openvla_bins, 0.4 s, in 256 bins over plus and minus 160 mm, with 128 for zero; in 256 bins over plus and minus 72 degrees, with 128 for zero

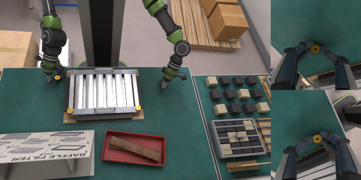R -393 -61 948, -13 45 89, 40 -79 46, 15, tips 0 -15 144, 12 18 146, -12 17 146. L 153 -33 1016, -14 45 88, -41 79 -46, 15, tips 0 17 145, 12 -15 147, -12 -15 147. Base. Camera 877, 14 -45 -88

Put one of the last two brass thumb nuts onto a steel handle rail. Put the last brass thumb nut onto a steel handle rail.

133 114 100 128 128 128 0 128 128 128 128 128 128 128 128 128 125 108 93 129 128 129 0 128 128 128 128 128 128 128 128 128 128 128 128
